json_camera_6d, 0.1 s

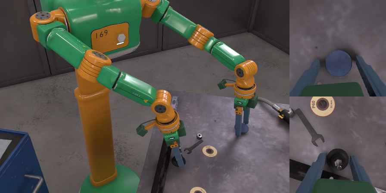R 110 189 911, 29 76 58, 2 60 -80, 45. L 350 107 1032, 13 84 53, -58 49 -65, 67. Camera 1579, 0 -79 -61
{"right": {"position": [0.110, 0.189, 0.911], "rotation": [0.958, -0.243, -0.155, 0.024, 0.603, -0.797], "gripper": 0.045}, "left": {"position": [0.350, 0.107, 1.032], "rotation": [0.805, 0.222, -0.550, -0.579, 0.493, -0.649], "gripper": 0.067}}

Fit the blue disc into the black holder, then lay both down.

{"right": {"position": [0.110, 0.189, 0.911], "rotation": [0.957, -0.244, -0.156, 0.024, 0.603, -0.797], "gripper": 0.045}, "left": {"position": [0.350, 0.107, 1.032], "rotation": [0.805, 0.222, -0.550, -0.579, 0.493, -0.649], "gripper": 0.067}}
